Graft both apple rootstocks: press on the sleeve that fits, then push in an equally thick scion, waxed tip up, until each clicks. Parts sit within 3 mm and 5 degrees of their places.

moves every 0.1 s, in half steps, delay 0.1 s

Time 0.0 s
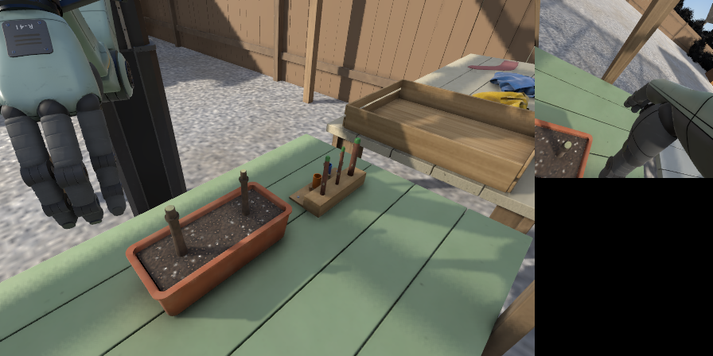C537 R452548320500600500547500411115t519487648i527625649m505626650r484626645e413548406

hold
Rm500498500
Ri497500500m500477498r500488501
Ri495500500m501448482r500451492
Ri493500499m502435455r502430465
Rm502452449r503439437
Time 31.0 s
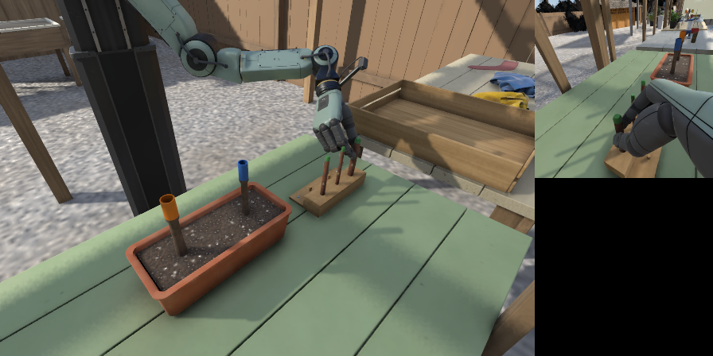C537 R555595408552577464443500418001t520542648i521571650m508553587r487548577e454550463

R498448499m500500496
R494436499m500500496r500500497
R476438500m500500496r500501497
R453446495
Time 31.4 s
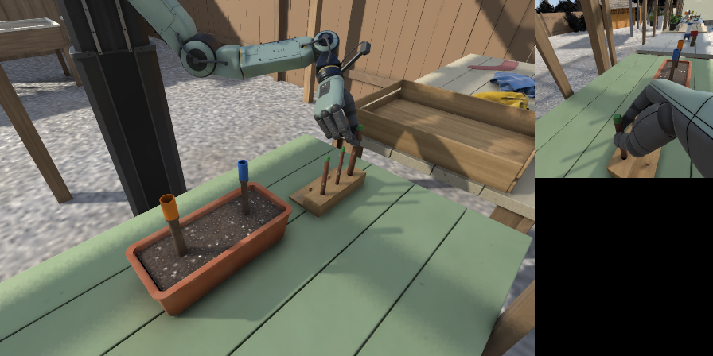C537 R554584408553577464443500418000t519543648i521570650m508553583r487548573e454551463

R431452487t502514496m500500496r500501497
R416454480
R409458472m500500497r500501497
R408462465m500501498
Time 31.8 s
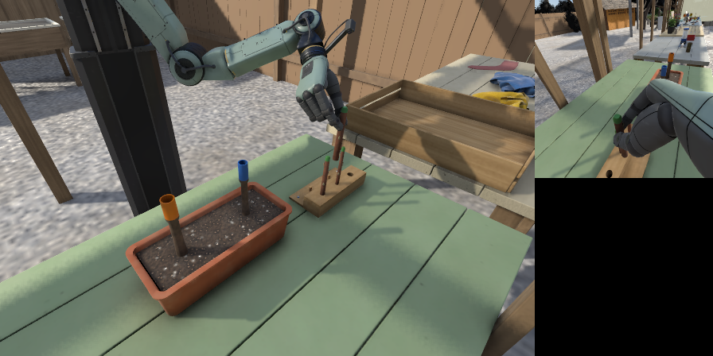C537 R540572406553577464443501418000t519542648i521570650m508553578r487550570e443557462

R408466460
R406468455499502502500m500501499r500501499
R408470452
R410472448
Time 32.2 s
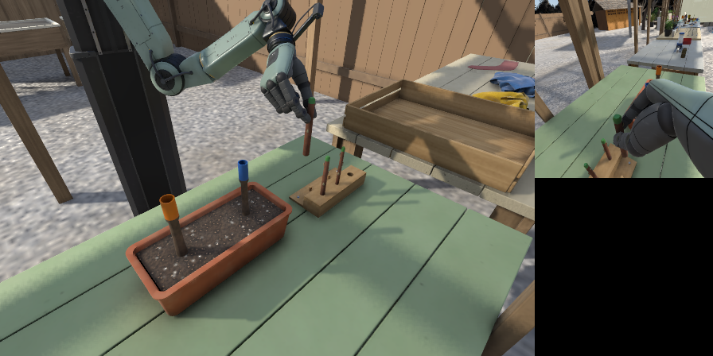C537 R520564397553577464443501418001t519542648i521570650m508554576r487551568e430564460

R411474444
R413474441
R415474437
R416474435
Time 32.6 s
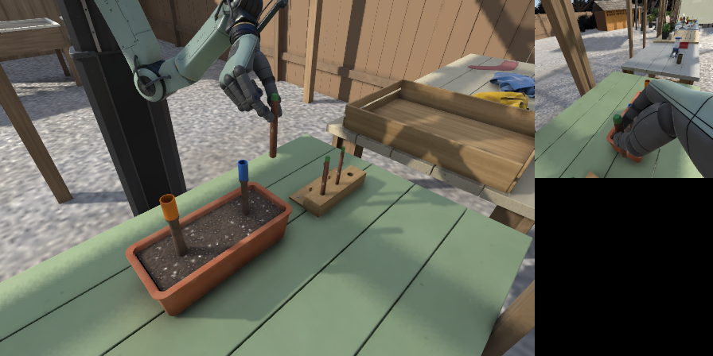C537 R500558384552577464443500418001t519542648i521570650m508554576r487551568e420567457

R418474434
R419474433
R422474432
R425474431
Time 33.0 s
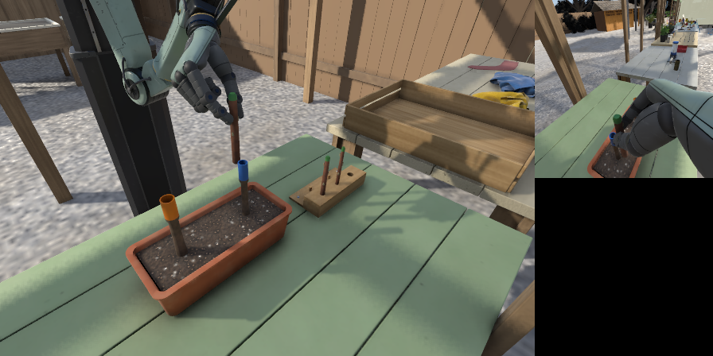C537 R481552369552577464443500418001t519542648i521570650m508554576r487551568e413568453

R425474429
R425472429
R431472431
R437474437
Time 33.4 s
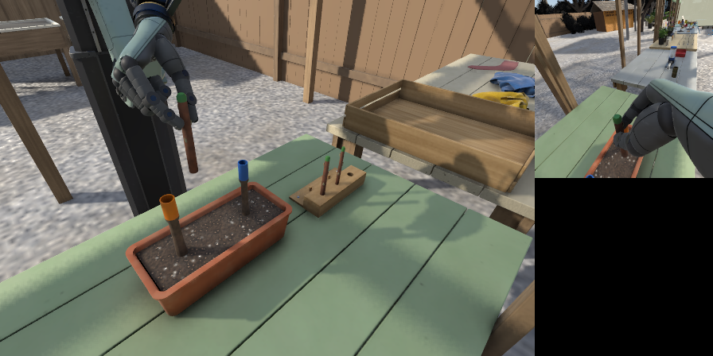C537 R465546353552577464443500418001t519542648i521570650m508554576r487551568e411567446

R452478448
R466484464
R482490482
R495496496
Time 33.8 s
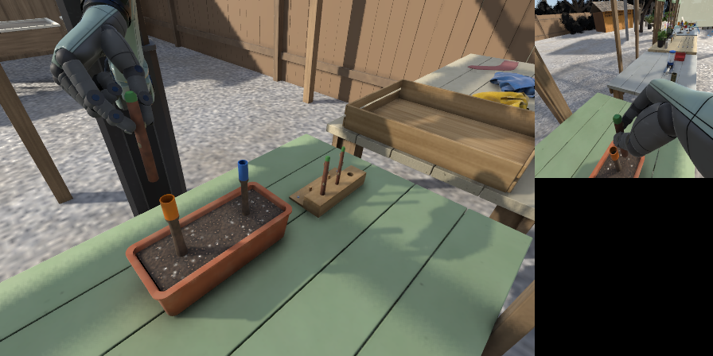C537 R454541341552577464443500418001t519542648i521570650m508554576r487551568e410565437

hold
Rt503515495i502486495
hold
R508500493
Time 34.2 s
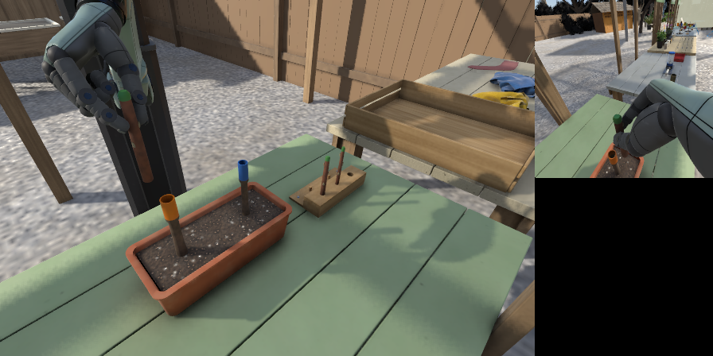C537 R453541341552577464443500418001t520542648i521570650m508554576r487551568e410565437

R519502487
R527504482
R530504479
R524508483
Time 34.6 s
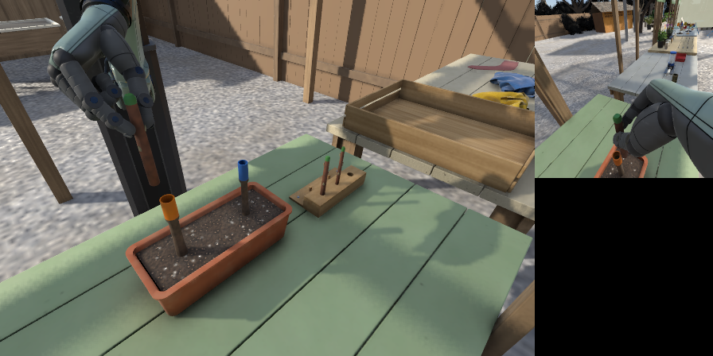C537 R457541338552577464443500418001t520543648i521570650m508554576r487551568e412564435

R514512489
R506512496
R500514500
R499514502
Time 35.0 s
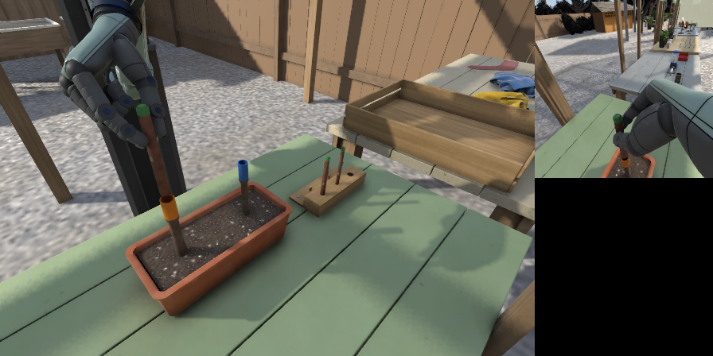C537 R460544336552577464443500418001t520543648i521570650m508554576r487551568e413564434

R500514500
R500514500
R500514500
hold
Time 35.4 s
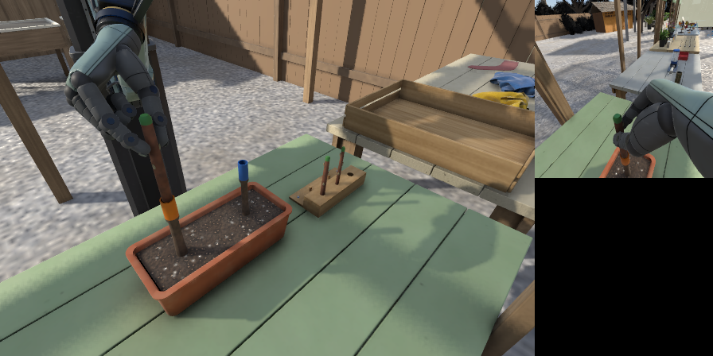C537 R460547336552577463443500418001t520543648i521570650m508554576r487551568e412564436

hold
R500500500
hold
Rt502511496i502489496
R500502500t501504499i501496499
R500506500t500499500i500501500
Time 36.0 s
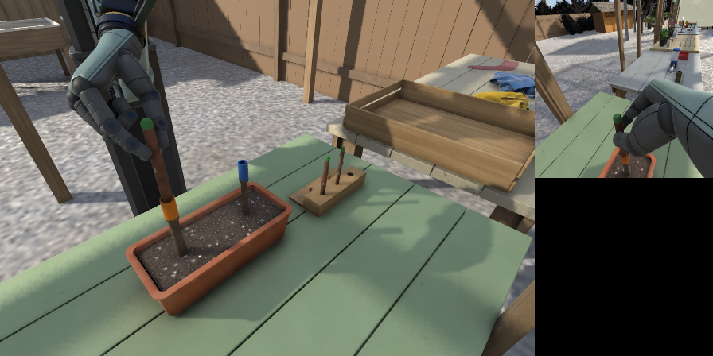C537 R460548336552577463443500418001t520542648i521571650m508554576r487551568e411565437

R500508500
R499508502
R499508502t500499500i500501500
Rt500498500i499502500
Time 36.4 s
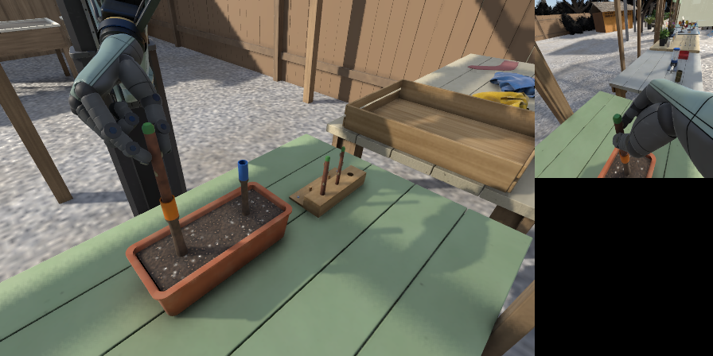C537 R460550336552577463443500418004t520541649i521572650m508554576r487551568e411565438

Rt500496500i499504500
Rm500500501r500500501
R500492500i500502500m500501504r500498506
R500482500m500498508r500499506
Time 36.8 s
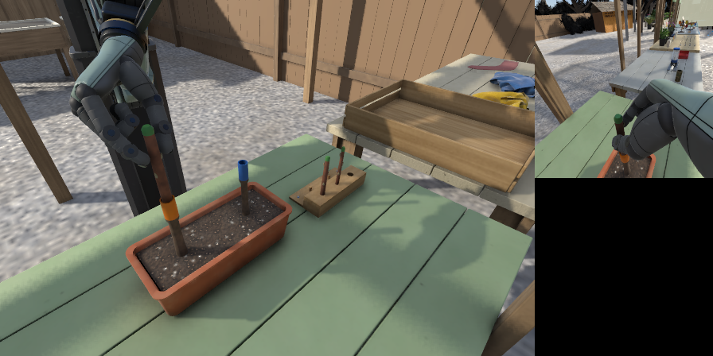C537 R460550336552577463443500418009t520537649i521576650m508554576r487551568e411565438

R500470500m500496507r500499506
R500458500m500499507r500499506
R500450500m500502504r500499506
R500452500t500501500i500498500m500501505
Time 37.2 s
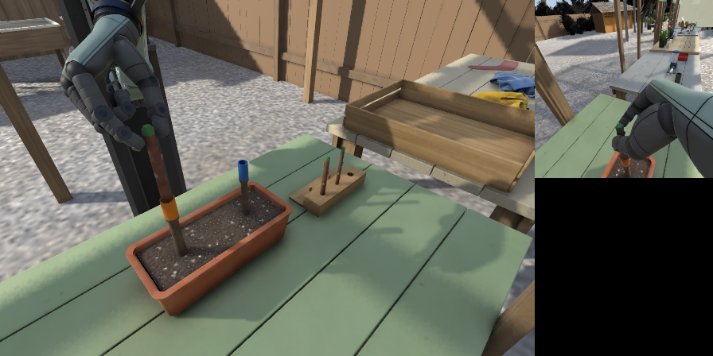C537 R460542336552577463443500418009t520537649i521576650m508552585r487549576e413564435

R498466499t500504500i501495500
R497482496
R499492497t499504500i500494500
Rt500504500i500495500
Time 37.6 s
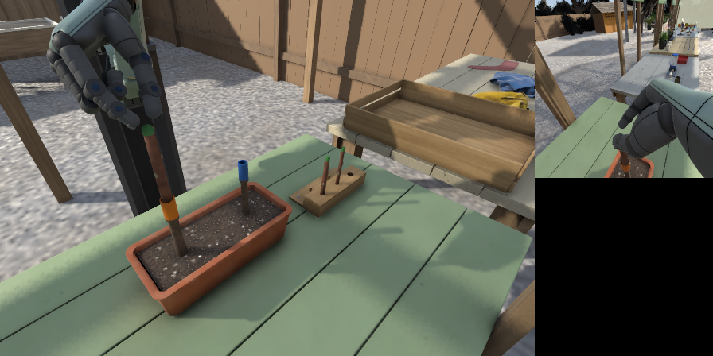C537 R460536335552577463443500418003t520540649i522572650m508552589r487549579e416561430

Rt500504500i500495500
R500502500t500504500i501494500
R500506500t500504500i501494500
R500510500t500504500
